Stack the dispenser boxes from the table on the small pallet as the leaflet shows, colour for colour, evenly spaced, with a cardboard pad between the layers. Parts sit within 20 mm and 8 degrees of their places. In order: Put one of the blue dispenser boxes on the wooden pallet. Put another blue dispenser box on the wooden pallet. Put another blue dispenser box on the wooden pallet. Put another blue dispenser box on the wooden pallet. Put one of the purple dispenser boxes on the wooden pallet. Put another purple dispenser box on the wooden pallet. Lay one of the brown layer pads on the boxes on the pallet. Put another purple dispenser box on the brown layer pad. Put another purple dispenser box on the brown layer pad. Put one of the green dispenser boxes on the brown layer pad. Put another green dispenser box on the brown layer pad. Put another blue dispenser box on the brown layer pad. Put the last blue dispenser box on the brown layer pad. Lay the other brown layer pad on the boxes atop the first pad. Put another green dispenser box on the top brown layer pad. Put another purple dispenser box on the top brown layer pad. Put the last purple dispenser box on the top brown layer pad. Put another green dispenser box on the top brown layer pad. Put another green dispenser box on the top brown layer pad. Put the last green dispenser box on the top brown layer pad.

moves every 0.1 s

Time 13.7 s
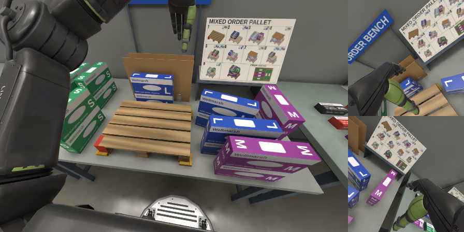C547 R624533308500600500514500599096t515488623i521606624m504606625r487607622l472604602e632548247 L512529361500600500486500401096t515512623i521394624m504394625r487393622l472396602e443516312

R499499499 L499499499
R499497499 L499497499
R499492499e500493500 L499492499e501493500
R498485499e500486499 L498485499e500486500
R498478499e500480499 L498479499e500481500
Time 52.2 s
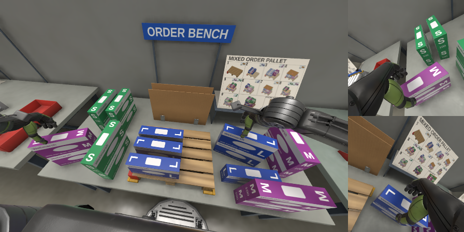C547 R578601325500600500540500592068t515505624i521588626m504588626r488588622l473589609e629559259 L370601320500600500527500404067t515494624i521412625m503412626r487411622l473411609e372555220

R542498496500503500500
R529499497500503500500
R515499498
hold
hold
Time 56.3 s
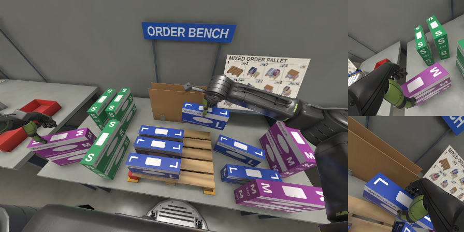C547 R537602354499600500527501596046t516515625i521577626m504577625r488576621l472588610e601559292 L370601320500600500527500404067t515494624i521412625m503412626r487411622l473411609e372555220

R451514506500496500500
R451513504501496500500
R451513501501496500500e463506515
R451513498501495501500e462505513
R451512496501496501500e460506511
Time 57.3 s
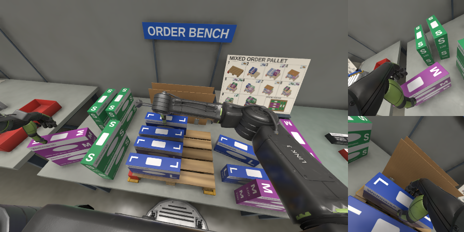C547 R490616352499600500514500599046t516515625i521577626m504577625r488577621l473588610e562567305 L371601320500600500527500404067t515494624i521412625m503412626r487411622l473411609e372555219

R491500497500499500500
R498498498
hold
hold
R501498499
hold
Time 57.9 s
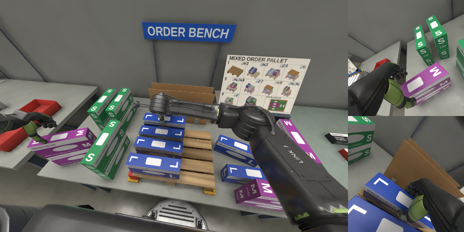C547 R488617352499600500514501599046t516515625i521577626m504577625r488577621l473588610e560568305 L371601320500600500527500404067t515494624i521412625m503412626r487411622l473411609e372555219

Rt499535490
R501497498
hold
hold
hold
R501504499501499500500 L502505503
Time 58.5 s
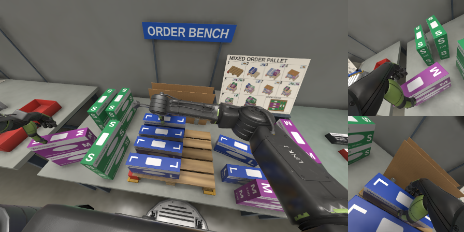C547 R488616351499600500514501599046t515515625i521577626m504577626r488577621l473588610e560568305 L371601320500600500527500404067t515494624i521412625m503412626r487411622l473411609e372555219

R501511499 L503513506500501500500
R501513499500499501500 L503522505
R501510499500499501500t500527494i499486498m500491498r500497500 L502527503t500496500i500505500m501505500r500505500l499503500
R501505499t500509499i500495499m500497499r500499500 L502523500l499503500
Rt500499500i500501500m500501500r500501500 L502515498t500495500i500505500m500505500r500505500l499502500
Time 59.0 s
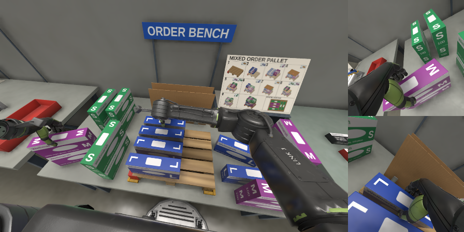C547 R488622352499600500512500599047t515515625i521577626m504577626r488577622l473588610e560571304 L371611322500600500526500403064t515493625i521414625m504414626r487413622l473414610e371554222

R500498498t500497500i500503500m500503500r500503500l500503499 L501507498t500496500i500505500m500505500r500505500l499498499
Rt500495500i500505500m500505500r500505500l500505498 Lt500496500i500505500m500505500r500505500l499497498
Rt500495500i500506500m500506500r500506500 L501499499t500496500i500505500m500506500r500505500l499496498
Ri500504500m500503500r500503500l500502499 Lt500496500i500500499m500501500r500505500l499492498
Ri500500499m500500499l499500500 Lt500496500i500499500r500505500
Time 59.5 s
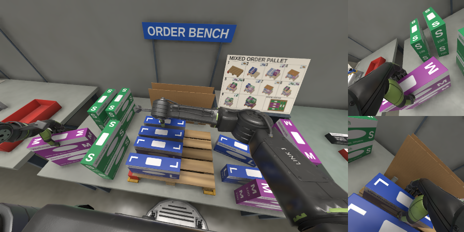C547 R488622352499600500512500599058t514511625i521583626m504583626r488583622l473589609e560571304 L371614322500600500526500403051t515487625i521421626m504421626r487421622l473417611e371554223

R501497498i500498500r500499500l499498500 Lt500493499i500504500m500503499r500501500
R501489498t501499500m500499500l499495500 Lt501480497i500512499m500507498r500503499l500498499
R503479499t501493499i500506500m500506500r500505500l499504499 L501497499t502468492i500518497m500511497r501505499l500501500
R513471497500497500500t501492499i500506500l499507498e515483502 L501490499t503467492i499518497
R526469494500493500500l499508498e531481500 L501481499t502466491i499519497m500512498r500505499l500503501e500503498
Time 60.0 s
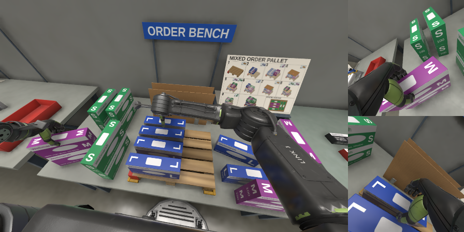C547 R489616351499600500511500599063t515508624i521585625m504585625r488586622l473585610e563567305 L371614322500600500526500403047t516484624i521422625m504422625r487422622l472411609e372554223

R541474491500489500500t500499500e547486495 L503466499500501500500i499519496r500505499e501503498
R551481489500486500500e557491488 L506454499500502500500i500520496r500505499e500501500
R556487489500484500500t499503501e561494481 L512448500500504500500e499501503
R556490489499484500500e560495475 L517447500500506500500e497499507
R556494488499484499500t500501500e557497470 L526451499500510500500e498500510
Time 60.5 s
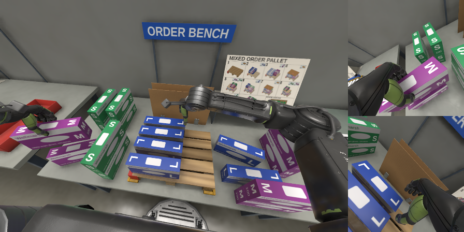C547 R516605346499600500485500599068t515505625i521588625m504588625r488588622l472590609e594562297 L375591322500600500521500402046t516484625i521423626m503423626r487423621l472414610e371554223

R555495488500484499500e554497465 L535457498500513500500e498500513
R556496488500484500500e550498460 L543466498500516500500e496501517
R557497488499484500500e546496457 L549474499500518500500
R557498488499484500500e540494456 L552484498500518500500
R557497488500484500500 L552491498500519500500
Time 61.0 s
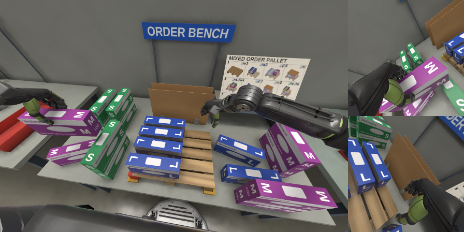C547 R545604340500600500456500590068t515505624i521588625m504588625r488588622l472591609e619560275 L398575322500600500492500400046t516484625i521423626m503423626r487423621l472414610e369555232

R556497487500484500500 L552497497500519500500
R556497488500484500500 L552500498500519499500
R557497488500484499500 L552503498500519499500
R557498488499484499500 L552503498500519499500t500466490m501511497l500499500
R556498487499483500500 L552502498500519500500
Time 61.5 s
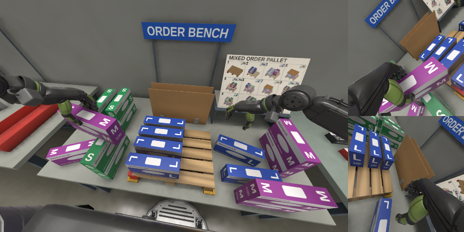C547 R575602334500600500432500573068t515505624i521588625m504588625r488588622l472591609e631558254 L426576321500600500457500410046t516484625i521423626m504423626r487423621l472413610e368553245

R556497487500483500500 L552502498500519500500
R556497487500483499500 L552503497500519499500l500499500
R556498488500484499500 L552503498500519499500
R555498488500484499500e502495495 L552502498500519500500
R555497487499483500500 L551502498500519500500e516493546
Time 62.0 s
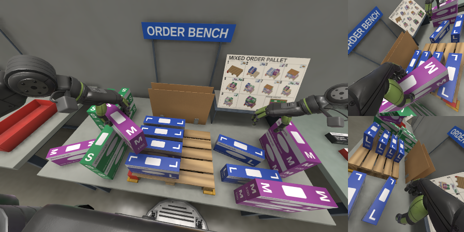C547 R601601329500600500415500552068t515505624i521588625m504588625r488588622l472591609e633558245 L451579321500600500431499428046t516484624i521423626m504423626r487423621l472412610e372551268

R555496487499483500500 L551502498500519499500
R554497488500484499500 L550502498501518499500
R554498488500484499500 L551503497500518499500
R551497488499485499500 L550503497500519499500
R539497490499488499500 L551503498500519499500
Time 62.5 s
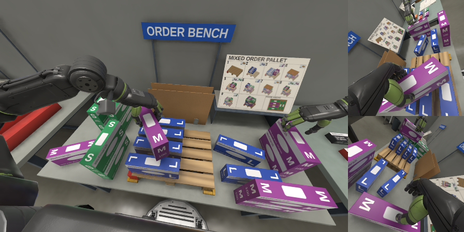C547 R631600323499600501403499525068t515505624i521588625m504588625r488588622l472591609e631557252 L479581320500600499410500456046t516484624i521423626m504423626r487423621l472413610e387549293

R526498493499491498500 L550503498501519499500
R513498496 L550502498501519499500e544500537
R503499497499498499500 L550502497500519500500e547499534
L549502497500519500500e549502530
R498499499500500499500 L548505498500518499500e549506525
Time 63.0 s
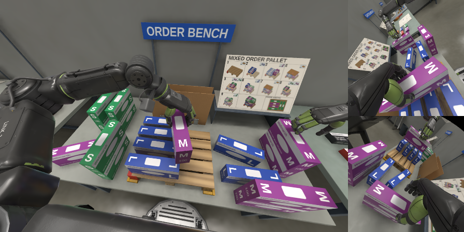C547 R641600320499600500401499514068t515505624i521588625m504588625r488588622l472591609e629557257 L506584319499600499400499491046t516484624i521423626m504423626r487423621l472413610e411550312

L541513498500515499500e541508518
L532523498501512499500
L519537498501508499500
L509546499500504499500
L502549499
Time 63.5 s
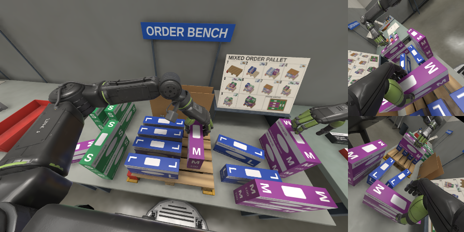C547 R640600320500600500401500514068t515505624i521588625m504588625r488588622l472591609e628556257 L524600318500600499401500514046t516484624i521423626m504423626r487423621l472413610e425559318

L499544499
L498532498e500514498
L498521498501500500500
L499509499
hold
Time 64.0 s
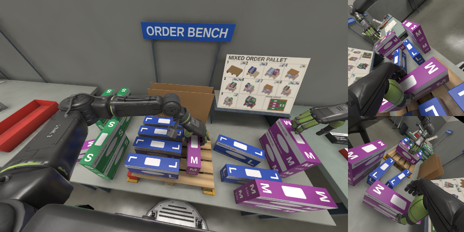C547 R641600320500600500401500514068t515505624i521588625m504588625r488588622l472591609e629556257 L525616318500600500401500514046t516484624i521423626m504423626r487423621l472413610e425567317

hold
hold
hold
hold
R497498499 L497498500t499466490r501504500
hold
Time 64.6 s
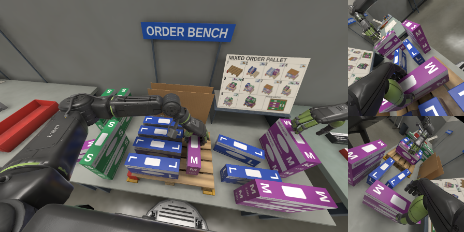C547 R640600320500600500401500514068t515505624i521588625m504588625r488588622l472591609e629556257 L524616318500600500401500514046t515484624i521423626m504422626r487422621l472413610e425567317

hold
R498498498
hold
R498499499
R497505501 L497503500
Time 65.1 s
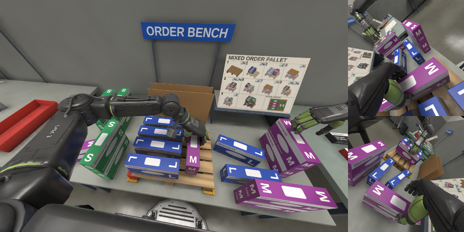C547 R640600320500600500401500514068t515505624i521588625m504588625r488588622l472591609e629556256 L524616318500600500401500514046t514484624i521423626m504422626r488422622l472413610e425567317

R495512502500499501500 L494509501
R495520501 L494512501t502467490
R496526500t500504500i500497500m500496500r500497500l500497500 L497512500t502471493i499516497m500510498
R498525499t500506500i500495500m500495500r500495500l500495500 L499507499t500488498i500507499m500504499r500502500
R499517499m500495500l500495500 L500500499500501499500t500501500i500499500m500499500r500499500
